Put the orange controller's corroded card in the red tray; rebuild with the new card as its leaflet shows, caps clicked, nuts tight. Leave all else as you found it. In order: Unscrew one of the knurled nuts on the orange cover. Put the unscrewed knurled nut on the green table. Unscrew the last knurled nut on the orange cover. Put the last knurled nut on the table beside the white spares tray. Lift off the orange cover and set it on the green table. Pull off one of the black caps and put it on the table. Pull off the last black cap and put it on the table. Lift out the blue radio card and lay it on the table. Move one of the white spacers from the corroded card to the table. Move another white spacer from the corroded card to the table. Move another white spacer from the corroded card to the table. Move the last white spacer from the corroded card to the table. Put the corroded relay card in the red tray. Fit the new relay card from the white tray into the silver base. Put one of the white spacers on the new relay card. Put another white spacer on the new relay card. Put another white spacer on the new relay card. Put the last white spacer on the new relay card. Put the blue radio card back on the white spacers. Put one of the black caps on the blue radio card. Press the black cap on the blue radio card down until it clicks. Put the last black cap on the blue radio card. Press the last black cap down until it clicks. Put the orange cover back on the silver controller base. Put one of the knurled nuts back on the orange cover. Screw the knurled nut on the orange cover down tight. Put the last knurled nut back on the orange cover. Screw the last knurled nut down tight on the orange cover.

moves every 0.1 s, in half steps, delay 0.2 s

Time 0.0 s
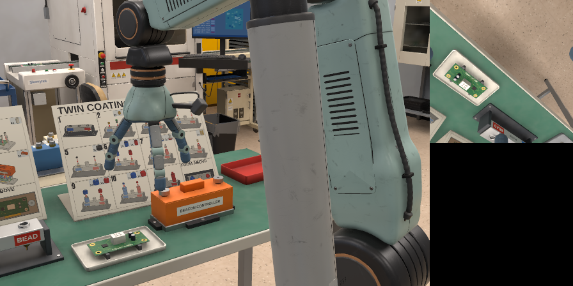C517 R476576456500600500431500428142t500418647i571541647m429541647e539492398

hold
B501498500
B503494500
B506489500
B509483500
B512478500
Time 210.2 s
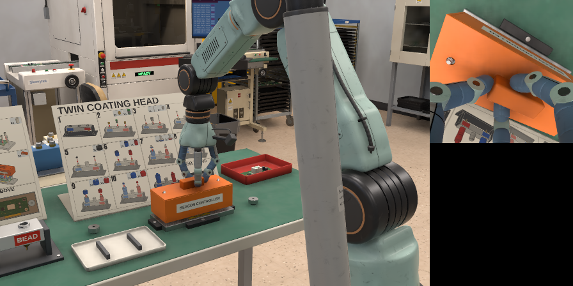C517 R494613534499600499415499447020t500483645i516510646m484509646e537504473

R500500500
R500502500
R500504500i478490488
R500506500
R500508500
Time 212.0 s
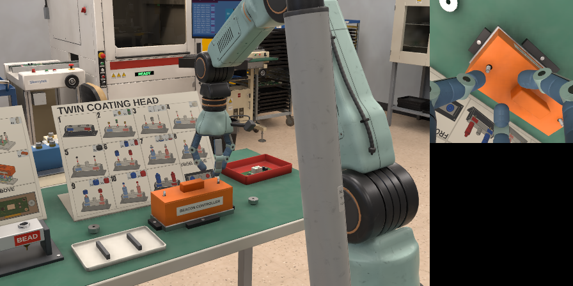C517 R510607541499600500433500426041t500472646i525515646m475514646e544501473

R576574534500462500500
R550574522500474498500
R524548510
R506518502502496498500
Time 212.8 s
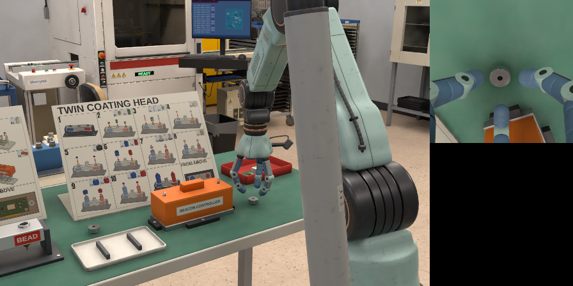C517 R531624550500600500464500407042t500471646i525515646m475515646e546507484

R496540504
R496540504
R498526500
R500512498
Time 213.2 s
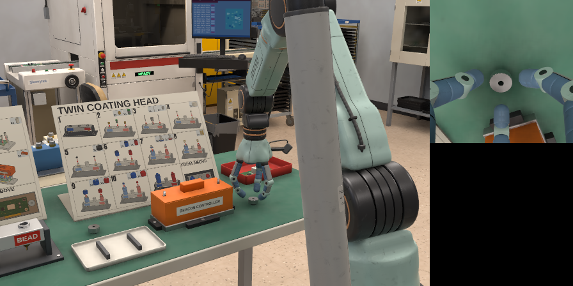C517 R530630551500600500464500407042t500471646i525515646m475515646e544509488

hold
hold
hold
Rt500511500i490494500m510494500
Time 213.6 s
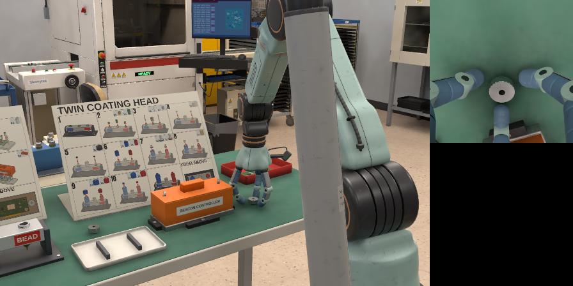C517 R530632551500600500464500407042t500471646i525515646m475515646e544510489

hold
Rt500506500i495497500m505497500
Rt500504498i494497497m506496497
Rt500508497i489494495m511494495
Rt500507497i491495496m509495496
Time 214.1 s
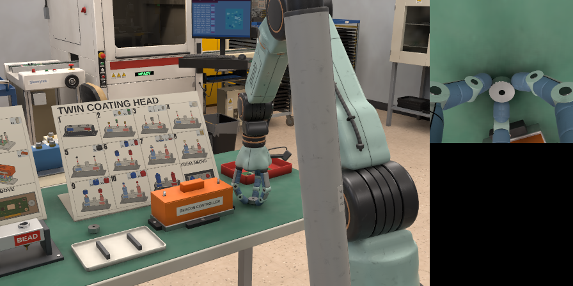C517 R530632551500600500464500407025t500480647i518510647m483510647e544510489

R500496500t500508497i491494496m509495496
R500486500i490494495m509495495
R492458498500494502500t500508496i490493495m510495495
R478420492500482502500
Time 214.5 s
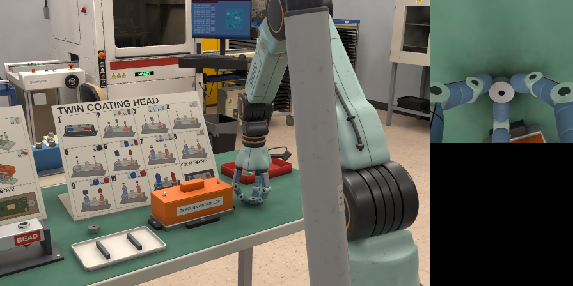C517 R530632551500600500464500407021t500481646i516510646m485509646e544509488

R456402482500466500500t500509496
R432408474500446500500i488493494m511494495
R418426470500434500500t500510496i487492493m512493494
R412448468498430500500t500511495i485491492m513492493
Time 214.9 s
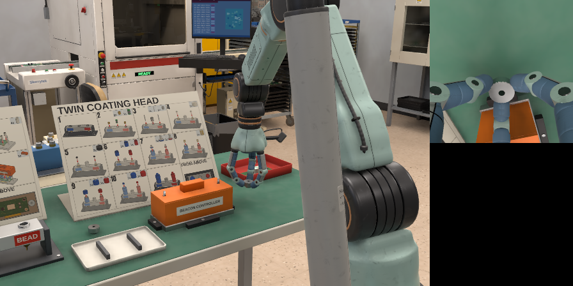C517 R523615548500600501482500402020t500482646i516509646m485509645e545503477

R430468476498446500500
R468488490500476500500
hold
hold
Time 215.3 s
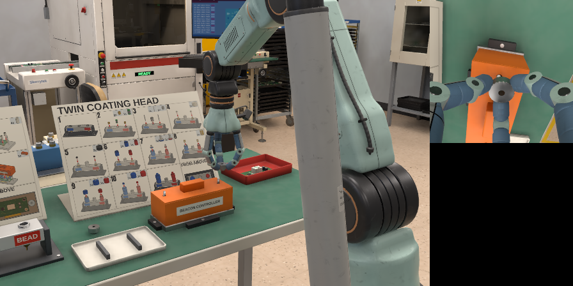C517 R507604542500600500525500403020t500482646i516510646m485508645e542502473

hold
hold
R500514498498500500500
R498528498i487490492m514494493
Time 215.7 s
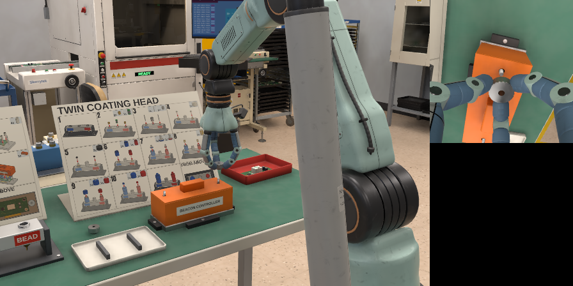C517 R507605542500600500526500403020t500482646i516510646m485508645e542502473

R498534498
R498532498
R500524500
R500516500
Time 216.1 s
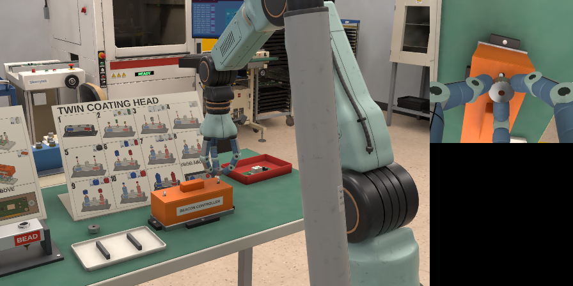C517 R507610542500600499526499403020t500482646i516509646m485509645e541503476

R500510500
hold
R502502500500498500500
hold
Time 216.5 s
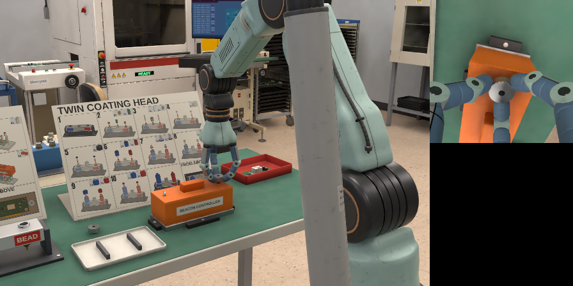C517 R506613542500600500526500403020t500482646i516509645m486509645e540504476

R500502500500500500500
R500502500500502500500
R500502500500508500500i486490492m512492493
R500502500500522500500
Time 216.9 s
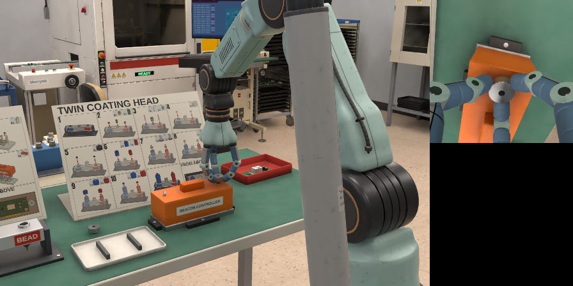C517 R506613542500600500526500404020t500482646i516509645m486509645e540504476

R500502500500562500500
R500502500500600500500
R502502500500616500500
R502502500500618500500
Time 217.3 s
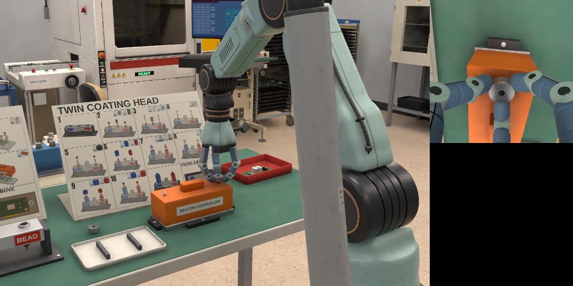C517 R506613542500600500493500400020t500482646i517508645m486509645e540504476

R500502498500620500500
R500502498500622500500t500512495i485492493
R500502498500622500500
R500502498500622500500
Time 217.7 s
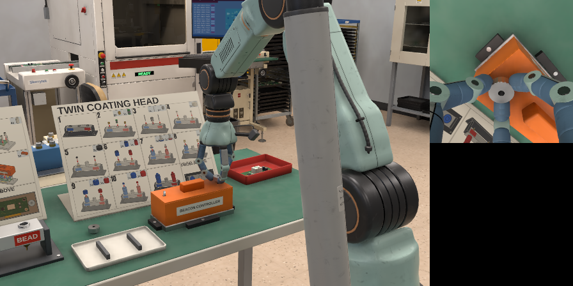C517 R506613542500600501419500442020t500481646i516508645m486509645e540504476

R500502498500620500500
R500502498500620500500
R500502500500620500500
R500502500500620500500
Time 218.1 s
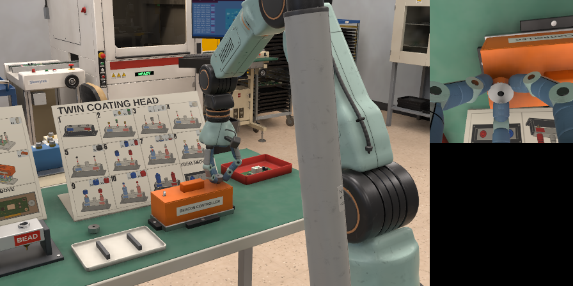C517 R507613542500600501404500528020t500481646i515509645m485509645e540504476

R500502498500622500500
R500504498500622500500
R500504498500620500500
R500502500500618500500
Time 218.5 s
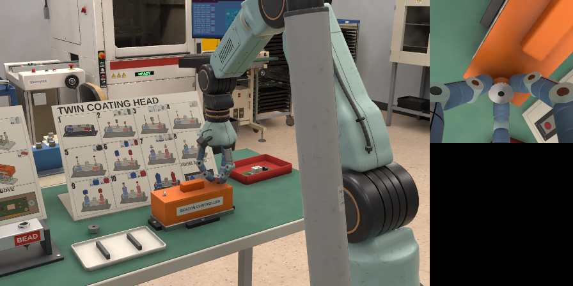C517 R507613542501600500463500593020t500482646i515509646m485509645e540504476

R500502500500620500500
R498504498500620500500
R498504498502622500500
R500502500500620500500
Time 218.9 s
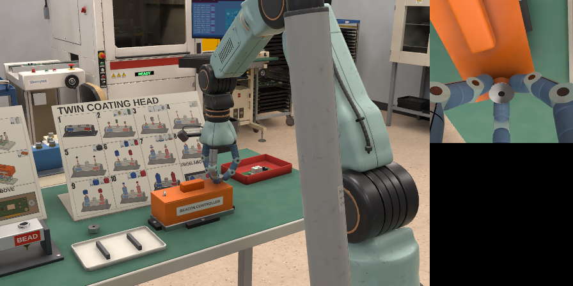C517 R507613542500600500549500587020t500482646i515509646m485509645e540504476

R500502500500620500500i487490492m513490493
R500504500500620500500
R500504500500620500500
R500502500500620500500
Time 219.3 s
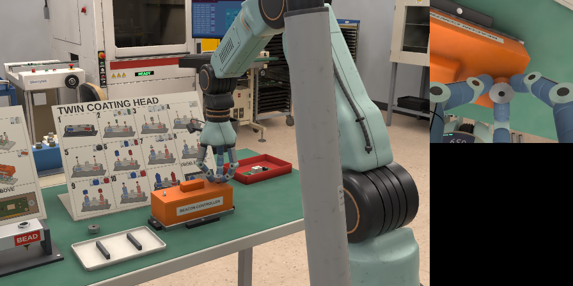C517 R507613542500600500599500516020t500482646i516509646m485509645e540504476

R498502500500622498500
R500504500500612498500
R500504500500572500500
hold
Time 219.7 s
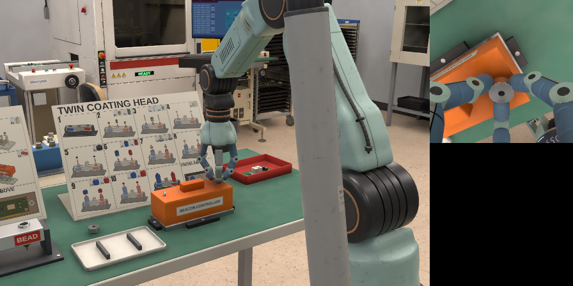C517 R507613542500600500574500433020t500482646i516509646m485509645e540504476

hold
hold
R500504500500494500500t500506497i493495496m506495497
R500502500500478500500t500499500i499500500m501500500
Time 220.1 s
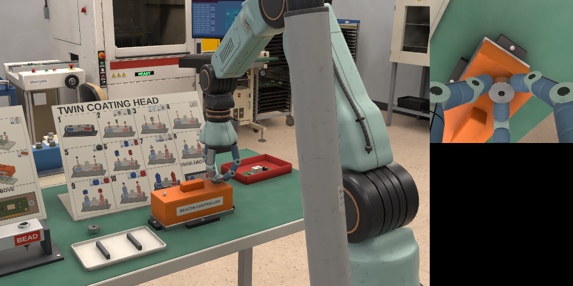C517 R507614542499600500559500419020t500482646i516509646m485509645e540504476

R500502500500440500500t500498500i502501500m498501500
R500504500500402500500t500497500i503501500m497502500
R500502500500384500500
R500500500500382500500
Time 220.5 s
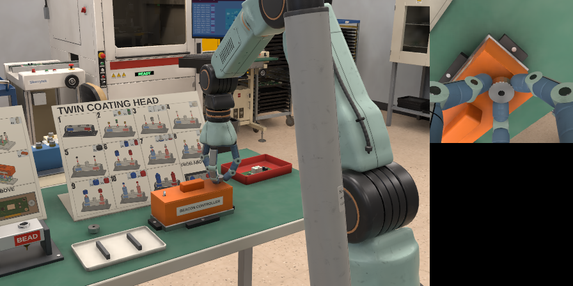C517 R507614542500600500581500442024t500480646i517511646m483509646e540504476

R500498500500380500500t500499500m499501500
R500500500500380500500i501501500
R500500502500382500500t500499501i501501501m498501501
R500500500500382500500m498501501
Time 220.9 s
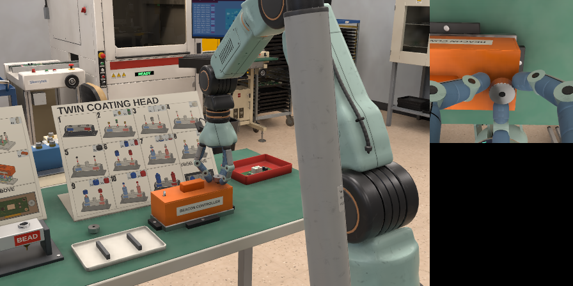C517 R507614542500600500596500528028t500478646i519511646m482510646e540504476

R500500500498380500500
R500500500498380500500t500499500
R500500500500382500500
R500500500500382500500
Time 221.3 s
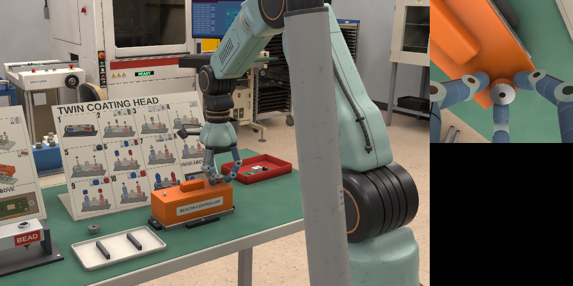C517 R507614542500600500538500593030t500477647i520512647m480511646e540504477

R500498500500382500500
R500500500500382500500
R500500500500382500500
R500500500498380500500
